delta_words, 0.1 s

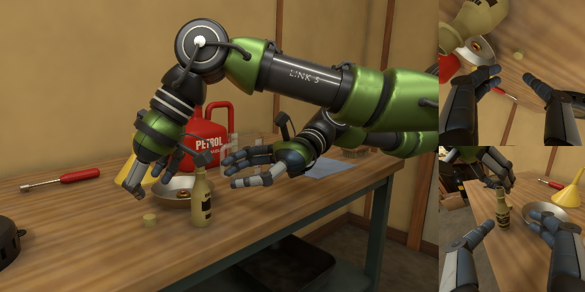R 26 181 523, -95 28 -13, -16 -8 98, 57, tips 0 -38 145, 12 37 146, -12 37 146. L -119 177 473, -29 83 48, -50 29 -82, 36, tips 0 27 145, 12 -26 146, -12 -26 146. Camera 266, 0 23 97, 100 1 0

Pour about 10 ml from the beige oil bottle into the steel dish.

R left 2 down 21 near 22 tipnear 4 cw 5 tipleft 1 open 1t500500500i500499500m500499500 L left 6 down 19 away 7 tipnear 5 cw 8 tipleft 3 open 1t500500500i500500500m500500500
